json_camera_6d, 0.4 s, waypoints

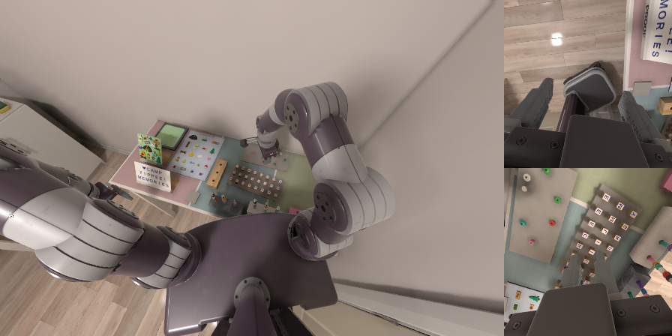R 62 -41 775, 5 48 88, 30 83 -47, 22. L -488 145 629, -1 49 87, 56 -72 41, 94. Base. Camera 854, 0 -49 -87
{"right": {"position": [0.062, -0.041, 0.775], "rotation": [0.954, -0.282, 0.100, 0.295, 0.832, -0.469], "gripper": 0.022}, "left": {"position": [-0.488, 0.145, 0.629], "rotation": [-0.831, -0.488, 0.267, 0.556, -0.722, 0.410], "gripper": 0.094}, "base": [0.000, 0.000, 0.000]}

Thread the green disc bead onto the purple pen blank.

{"right": {"position": [0.114, -0.073, 0.857], "rotation": [0.950, -0.279, 0.138, 0.311, 0.832, -0.459], "gripper": 0.022}, "left": {"position": [-0.488, 0.145, 0.629], "rotation": [-0.831, -0.488, 0.267, 0.556, -0.722, 0.411], "gripper": 0.094}, "base": [0.000, 0.000, 0.000]}
